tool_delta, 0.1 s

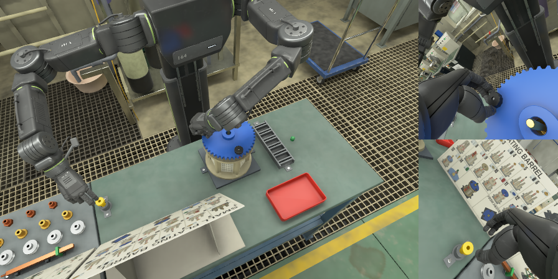R -410 700 289, 1 100 0, 68 -1 -73, 37, tips 13 14 104, 20 63 105, 5 64 105, -8 34 55, -18 32 50. L -50 644 469, -1 100 0, 81 1 -59, 11, tips 8 -25 103, 21 -53 106, 7 -45 104, -8 -33 50, -18 -34 45. Base. Camera 824, -5 82 57, 100 6 0

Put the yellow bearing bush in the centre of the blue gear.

R502500499500500500501t500500500m500500500r500500499l500500500 L506502498499500500489t504495499i498505499m500502499r500500500l500500500 B500500500
